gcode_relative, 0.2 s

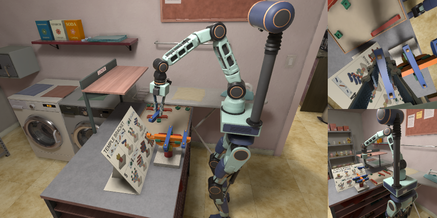R 470 214 256, 8 3 -100, -98 20 -7, 19. Base. Camera 182 1160 844, 22 -84 -50, -97 -24 -3

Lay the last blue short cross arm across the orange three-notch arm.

G91 G1 X10.9 Y43.5 Z-20.9 A-2.3 B-1.1 C9.0 S10.2
